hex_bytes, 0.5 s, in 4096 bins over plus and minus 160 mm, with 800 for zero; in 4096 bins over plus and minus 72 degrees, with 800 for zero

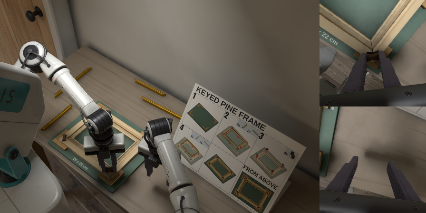R -11 1132 678, 0 100 0, 87 0 -48, 64. L -188 1159 732, 0 100 0, 100 0 9, 27. Base. Camera 2071, -1 75 66, 100 1 0

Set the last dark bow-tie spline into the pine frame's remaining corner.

8008008008008008007F17F47FB83D7FE7FC7F2DE3800800800
